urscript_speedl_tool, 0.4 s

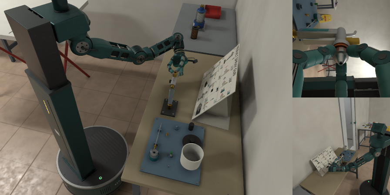R 178 765 976, -25 0 -97, -52 -84 14, 20, tips 0 -19 152, 16 9 153, -16 9 153. Base. Camera 1735, 1 70 71, 100 -2 0

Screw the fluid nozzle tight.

speedl(in_tool([0.000, 0.001, 0.001, 0.00, 0.01, 1.75]), a=5)
rq_move(248)
set_thumb([0.000, 0.009, -0.003])
set_index([-0.007, -0.005, -0.004])
set_middle([0.013, -0.005, -0.007])
set_base([0.000, 0.000, 0.000])
